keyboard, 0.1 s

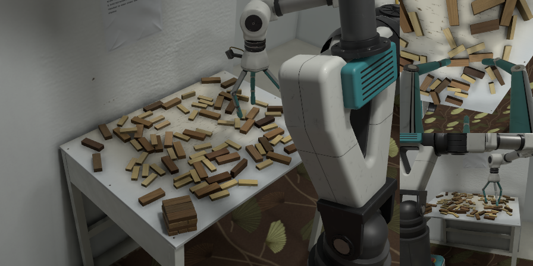R 173 826 1266, 6 100 -4, 87 -3 49, 145, tips 0 -49 199, 43 24 199, -119 69 177. Base. Camera 881, 1 59 81, 100 -1 0

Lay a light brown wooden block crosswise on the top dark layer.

> d2 f1 w5 x1
